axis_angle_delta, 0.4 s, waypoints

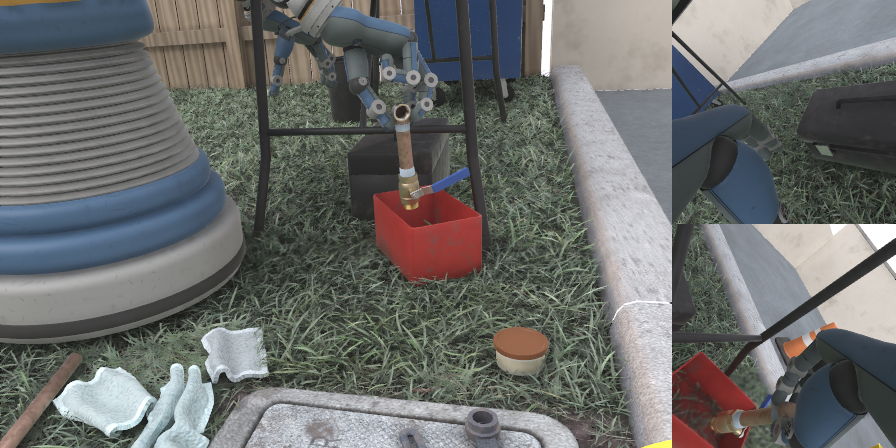R 536 -360 325, 3 -38 -93, 97 -21 12, 21, tips 26 52 197, 42 95 199, 10 104 199, -18 69 90. L 654 289 312, 0 0 -100, -100 0 0, 154, tips 26 17 196, 37 -167 198, 7 -168 200, -22 -169 194. Camera -120 -1336 561, 43 83 -35, 87 -48 -8

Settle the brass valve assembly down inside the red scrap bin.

right position: -0.8 -0.7 -12.4; rotation: -0.88 0.26 0.39 3.9; gripper: 0.7; thumb: 0.0 2.8 -1.0; index: -0.2 -1.3 -0.5; middle: 0.1 -1.7 -0.7; ring: 0.0 0.0 0.0
left position: 0.0 0.0 0.0
